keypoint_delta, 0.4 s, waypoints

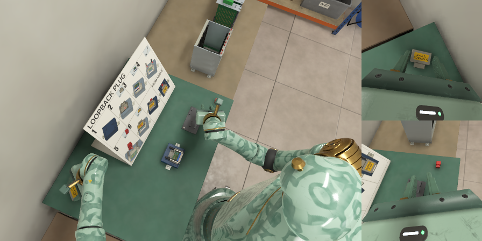R 202 996 463, 1 66 75, 100 -2 0, 26. L -313 1035 117, -51 82 -26, -49 -2 87, 57. Base. Camera 1075, 8 93 37, 100 -9 0

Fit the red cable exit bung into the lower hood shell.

R520521564569498506562498473 L500500500502500496498500504 B500500500
